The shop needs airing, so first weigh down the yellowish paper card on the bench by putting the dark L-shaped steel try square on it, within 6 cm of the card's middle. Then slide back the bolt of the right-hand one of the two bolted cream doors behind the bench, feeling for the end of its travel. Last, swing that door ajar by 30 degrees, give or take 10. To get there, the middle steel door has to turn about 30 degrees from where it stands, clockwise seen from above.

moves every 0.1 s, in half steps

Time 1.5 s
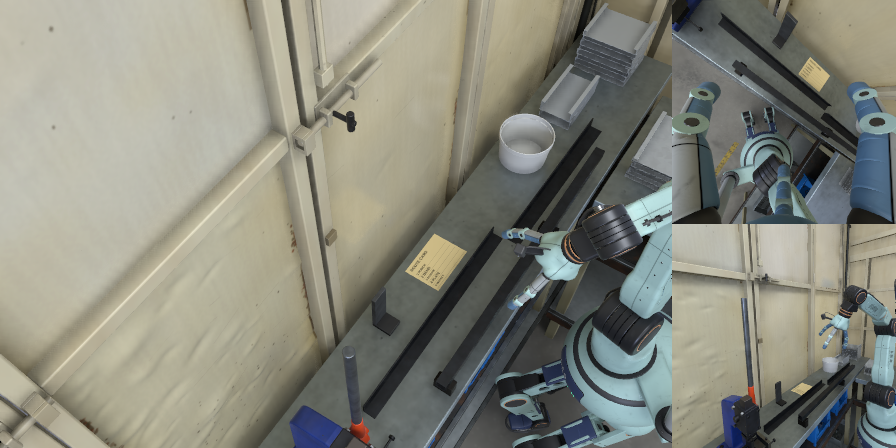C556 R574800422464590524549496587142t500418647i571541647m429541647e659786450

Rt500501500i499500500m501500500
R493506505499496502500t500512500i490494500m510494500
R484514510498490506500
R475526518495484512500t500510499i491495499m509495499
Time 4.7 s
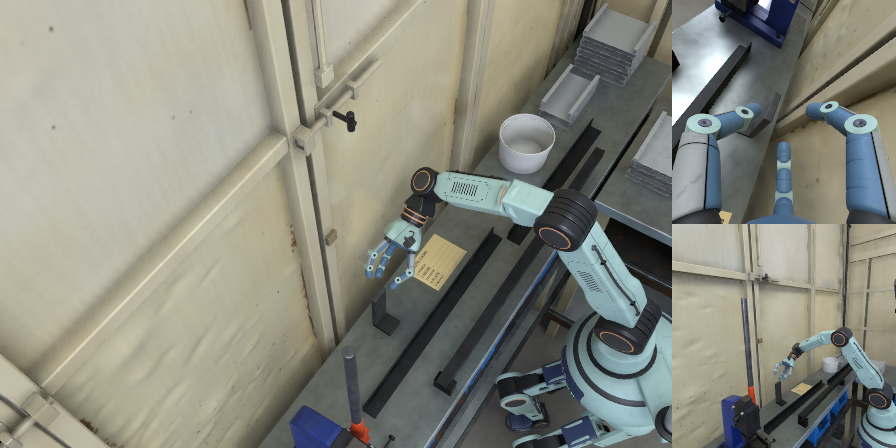C556 R502867461449557436422500562056t500464647i531518647m469518647e598799451

hold
R501502498t500502500i499499500m501499500
R502518491t500505500i496498500m504498500
R503536484497498500500t500505500
R497542476t500505500i496498500m504498500
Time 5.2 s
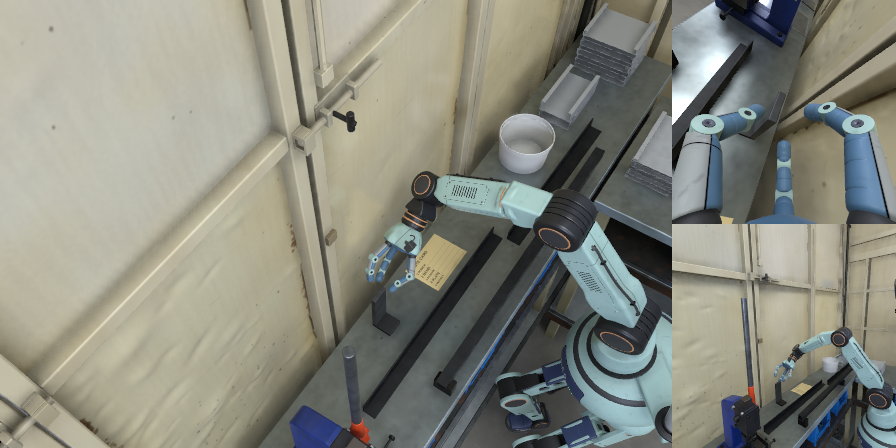C556 R503871459449556435421500562049t500468647i529516647m472516647e597799451

R489538473500498500500t500505500i496498500m504497500
R485532471t500505500i496498500m504497500
R484524476t500505500i496497500m504498500
R489512485t500505500i496497500m504498500
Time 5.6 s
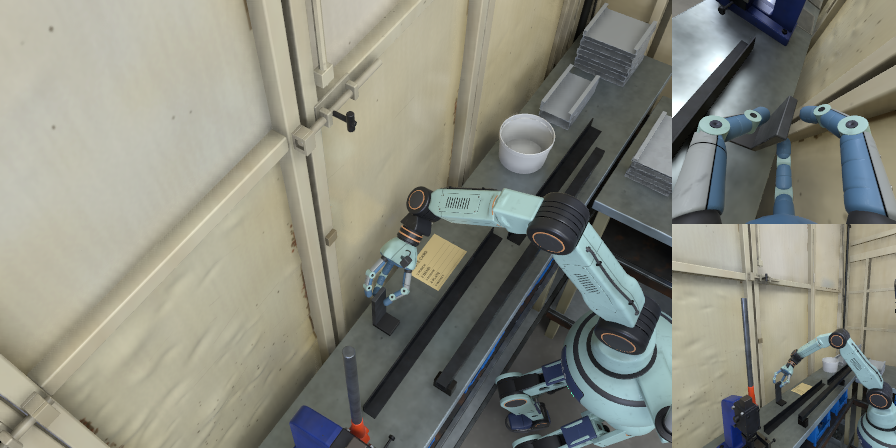C556 R500878453449556434421500561038t500474647i524514647m476513647e594801450

Rt500505500i496497500m504498500
Rt500505500i496498500m504498500
Rt500505500i496498500m504498500
Rt500505500i496498500m504498500
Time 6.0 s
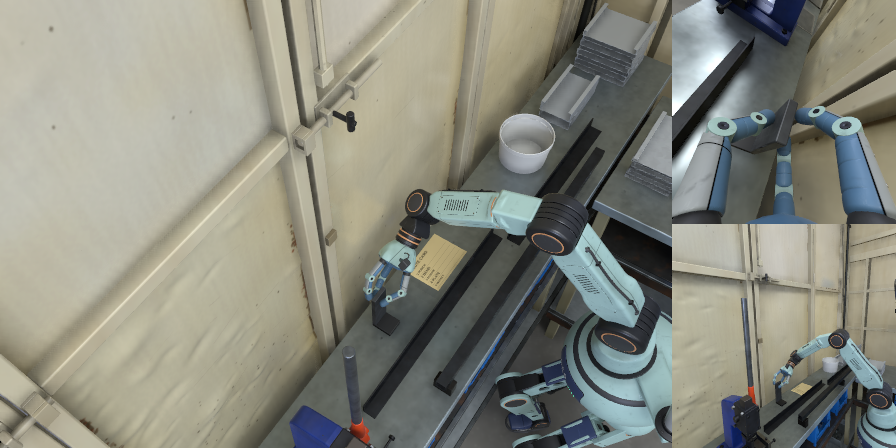C556 R499879452449556434421500561027t500481647i520511647m481511647e594801450

Rt500505500i496498500m504497500
Rt500500499i496498500m504497500
Ri495498500m505497500
Ri495497500m505497500
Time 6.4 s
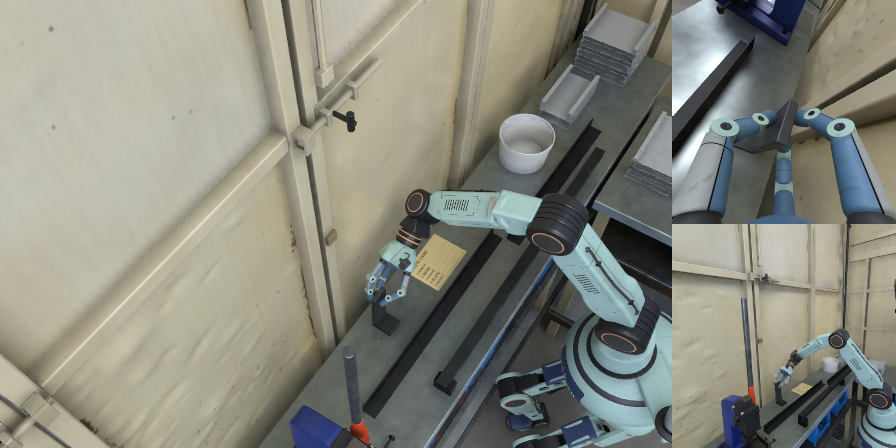C556 R499879452449556434421500561020t500482647i516509647m485509647e594801450

Ri495497500m505497500
Ri495497500m505497500
Rt500500501i495497499m506497499
Ri500499499m506496499
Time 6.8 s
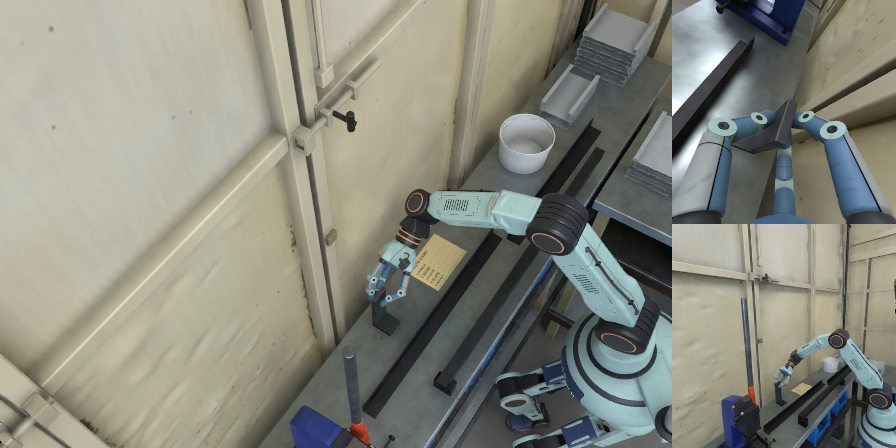C556 R499879453449556434421500561013t500480647i510506647m490506648e594801450

Rm506496499
Rt500507497i493495496m507495496
Rt500518491i479487486m518488485
Rt500526484i470482475m528482473
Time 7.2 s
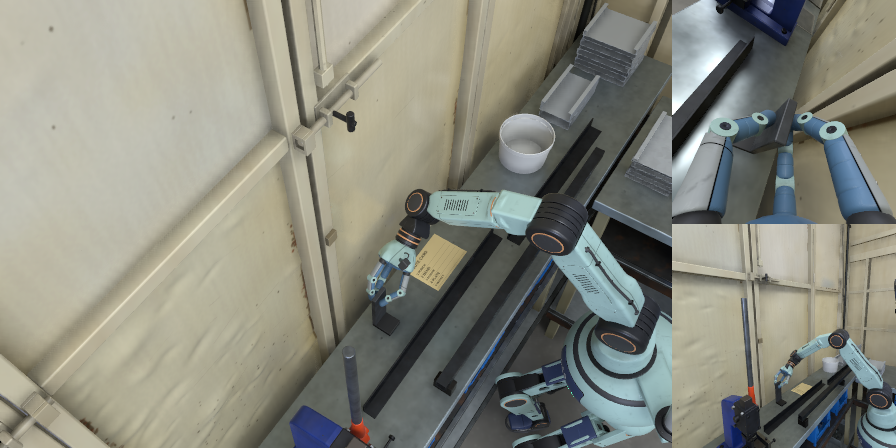C556 R499879452449556434421500561007t500482647i507505645m495505646e594801450

Rt500528483i470481473m529480471
Rm529481471
hold
R502496501
R502480501
R505462504
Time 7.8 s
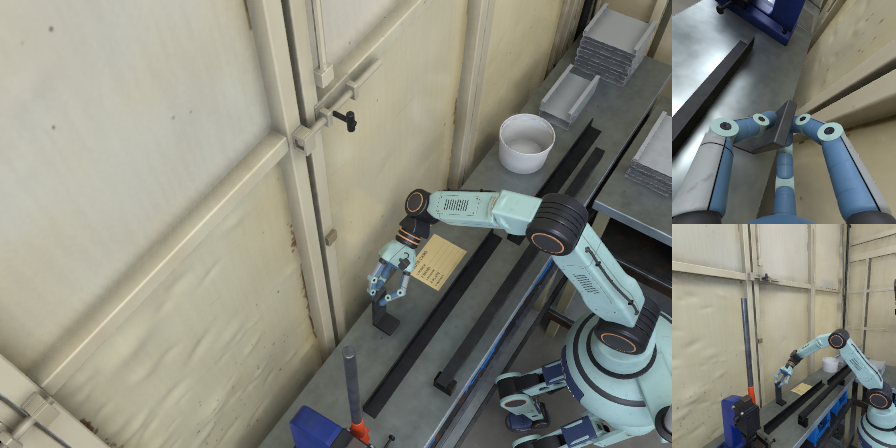C556 R499878453450556434421500561005t500483646i505505644m495505645e594801449

R514442514500504500500
R527434530500508500500
R547452553500514500500
R563482571500520500500
